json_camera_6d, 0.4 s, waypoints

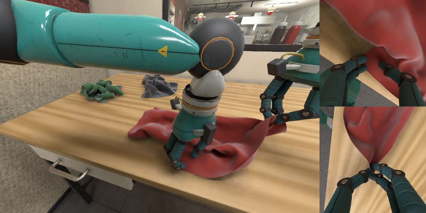R 283 25 258, 1 85 52, -11 -52 85, 0, tips 0 -7 144, 12 5 146, -12 -4 144. L 68 126 268, 0 85 53, 93 -20 32, 26, tips 0 22 145, 12 -21 146, -12 -21 146. Base. Head 14 32. Camera 1065, 0 -85 -53
{"right": {"position": [0.283, 0.025, 0.258], "rotation": [-0.994, 0.062, -0.089, -0.109, -0.521, 0.846], "gripper": 0.000, "thumb": [0.000, -0.007, 0.144], "index": [0.012, 0.005, 0.146], "middle": [-0.012, -0.004, 0.144]}, "left": {"position": [0.068, 0.126, 0.268], "rotation": [-0.379, -0.490, 0.785, 0.925, -0.203, 0.320], "gripper": 0.026, "thumb": [0.000, 0.022, 0.145], "index": [0.012, -0.021, 0.146], "middle": [-0.012, -0.021, 0.146]}, "base": [0.000, 0.000, 0.000], "head": [0.245, 0.558]}

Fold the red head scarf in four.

{"right": {"position": [0.283, 0.024, 0.258], "rotation": [-0.994, 0.062, -0.089, -0.109, -0.522, 0.846], "gripper": 0.000, "thumb": [0.000, 0.023, 0.124], "index": [0.012, -0.020, 0.131], "middle": [-0.012, -0.024, 0.130]}, "left": {"position": [0.070, 0.127, 0.270], "rotation": [-0.367, -0.486, 0.793, 0.930, -0.199, 0.309], "gripper": 0.015, "thumb": [0.000, 0.016, 0.145], "index": [0.012, -0.015, 0.146], "middle": [-0.012, -0.015, 0.146]}, "base": [0.000, 0.000, 0.000], "head": [0.245, 0.558]}
